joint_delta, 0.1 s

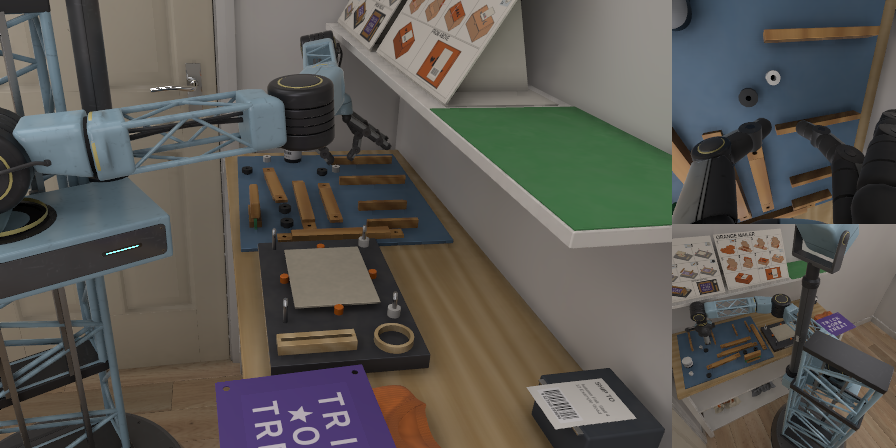R joints -70 85 92 76 -99 92 91, -133 828 82, 12 19 -97, 57 79 23, 33, tips 0 -29 176, 30 123 158, 0 27 178, -30 125 157. Torso joints 467. Base. Camera 1039 -95 621, -70 55 -45, 60 80 4

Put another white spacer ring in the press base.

R451505498439487489523501t500500500i500502498m500500500r500500500 B500500500
